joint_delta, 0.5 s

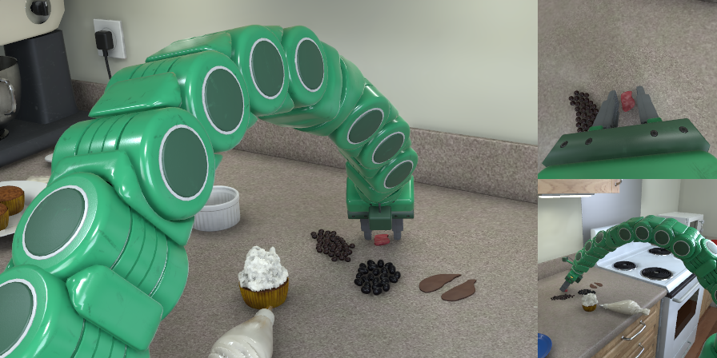R joints 8 17 -9 17 46 11 129, 905 124 934, 52 29 -80, 48 -88 -1, 33. Camera -178 -523 1517, 73 58 -36, 60 -80 -8

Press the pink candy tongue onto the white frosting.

R499501501500500499498500
